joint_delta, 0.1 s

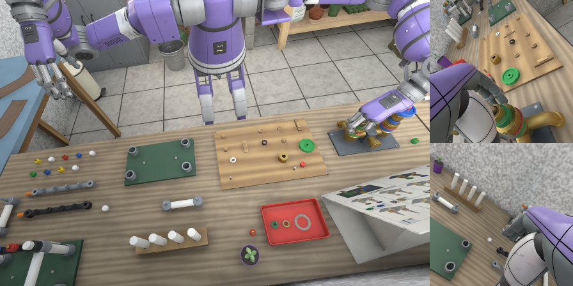R joints 4 70 77 124 91 -111 15, 295 -437 317, 0 0 -100, 100 0 0, 96, tips 15 -12 123, 21 106 124, 4 106 125, -13 107 122. L joints 124 74 -113 80 133 -70 -87, 457 390 90, 0 1 -100, -18 98 1, 45, tips 14 -17 124, 24 -77 125, 7 -78 126, -10 -42 59. Torso joints 442. Base. Camera 791 -78 663, -53 -1 -85, 14 99 -9

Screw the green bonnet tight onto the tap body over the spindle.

L517597503643382674807501t501501500i500500500m500500500r500501505 B500500500
